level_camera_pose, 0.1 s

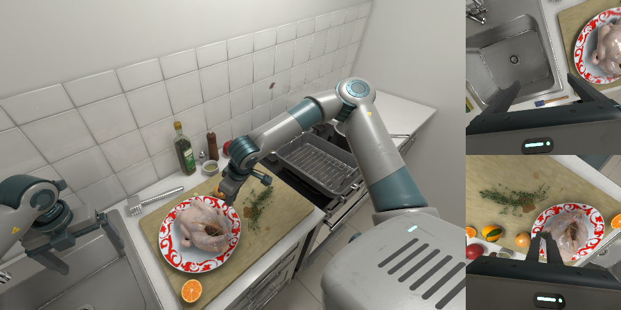R -37 627 460, -19 97 14, -56 1 -83, 14. L -397 568 250, 0 100 0, 88 0 48, 126. Base. Camera 788, -3 67 74, 100 4 0
R491657365481597514444501417014 L401642312500600500588500548126 B500500500

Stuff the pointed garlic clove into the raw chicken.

R481657353476596514450500414011
